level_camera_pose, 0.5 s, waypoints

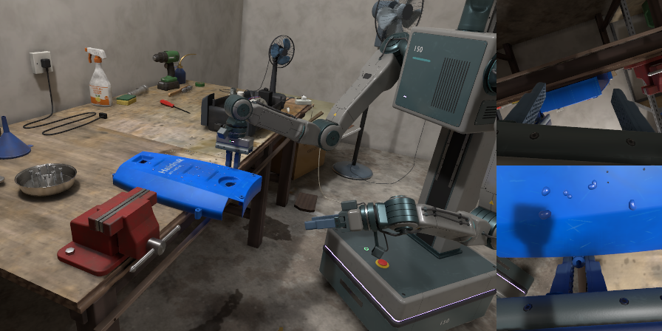R -15 494 1036, -3 100 -9, -94 0 35, 13. L 206 494 762, -90 36 25, -39 -38 -84, 82. Camera 1087, 3 41 91, 100 -8 0
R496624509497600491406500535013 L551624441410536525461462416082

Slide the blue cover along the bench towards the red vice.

R508624494497599490405500532000 L549623444402510518488546412082
